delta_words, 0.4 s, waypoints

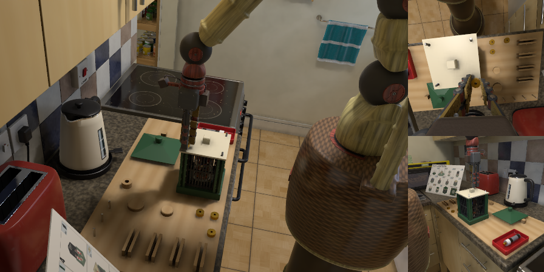R 15 620 940, -1 100 0, -23 0 -97, 22. Camera 1738, 6 54 84, 99 -11 0

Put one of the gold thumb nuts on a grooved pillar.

R down 6 cw 1 close 10
